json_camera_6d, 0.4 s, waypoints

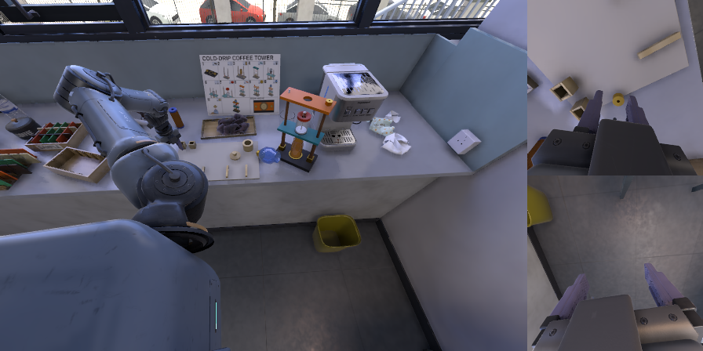R 406 659 478, 0 57 82, 16 81 -57, 94. L -452 -131 912, 0 58 82, -59 66 -46, 41. Base. Head 81 55. Camera 1717, 0 -57 -82
{"right": {"position": [0.406, 0.659, 0.478], "rotation": [0.987, -0.132, 0.092, 0.161, 0.809, -0.566], "gripper": 0.094}, "left": {"position": [-0.452, -0.131, 0.912], "rotation": [0.806, 0.483, -0.343, -0.593, 0.660, -0.462], "gripper": 0.041}, "base": [0.000, 0.000, 0.000], "head": [1.409, 0.959]}

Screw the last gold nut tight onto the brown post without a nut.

{"right": {"position": [0.406, 0.659, 0.478], "rotation": [0.987, -0.132, 0.093, 0.161, 0.808, -0.567], "gripper": 0.094}, "left": {"position": [-0.481, -0.116, 0.942], "rotation": [0.856, 0.425, -0.294, -0.517, 0.699, -0.495], "gripper": 0.041}, "base": [0.000, 0.000, 0.000], "head": [1.407, 0.959]}
